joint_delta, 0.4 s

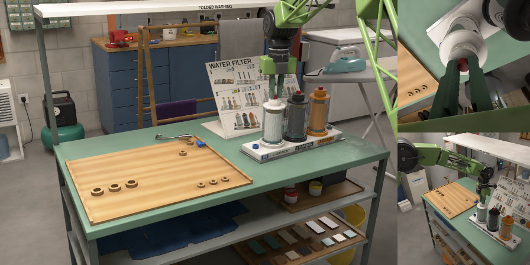R joints 4 36 82 0 62 1, 928 -61 195, -1 0 -100, -9 -100 0, 15. Torso joints 546. Base. Camera -224 540 592, 89 -26 -38, -28 -96 0

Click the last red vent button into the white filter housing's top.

R500501500500500500513 B500500500
